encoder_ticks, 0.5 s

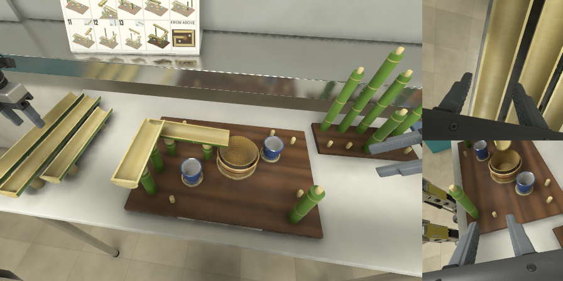R joints 96 87 -107 111 -48 62 -77, 362 -268 198, 4 72 -69, 100 -6 0, 40. L joints 86 67 -108 55 -79 72 -14, 444 573 91, 0 0 -100, -1 -100 0, 58. Torso joints 446. Base. Head 8 52. Camera 115 10 513, 62 8 -78, 14 -99 0
3139,3033,829,3312,1500,2757,1169,40,3032,2815,820,2678,1154,2867,1888,58,446,0,0,2048,2136,2634

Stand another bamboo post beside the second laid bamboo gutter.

3145,2969,837,3038,1569,2833,1099,40,3035,2815,818,2679,1154,2868,1888,58,445,0,0,2048,2135,2633
